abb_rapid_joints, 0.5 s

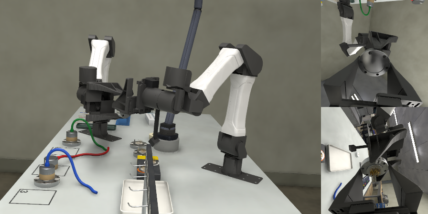R joints 33 -3 141 -47 53 88, 320 32 218, 35 94 -2, -1 3 100, 69. L joints 18 -4 135 -48 13 6, 326 36 221, -10 -99 3, 99 -10 1, 75. Camera 1120 664 424, -83 -52 -19, -54 84 8
T_ROB_R: MoveAbsJ [33.0,-2.8,141.3,-47.0,53.5,87.8], vmax, fine, tool0;
T_ROB_R: g_MoveTo 69.2;
T_ROB_L: MoveAbsJ [18.3,-4.2,135.5,-48.2,12.6,6.1], vmax, fine, tool0;
T_ROB_L: g_MoveTo 75.0;

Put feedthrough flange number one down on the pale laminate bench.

T_ROB_R: MoveAbsJ [27.9,-7.3,142.2,-42.7,49.8,86.3], vmax, fine, tool0;
T_ROB_R: g_MoveTo 59.2;
T_ROB_L: MoveAbsJ [12.8,-5.7,137.3,-52.8,8.8,11.0], vmax, fine, tool0;
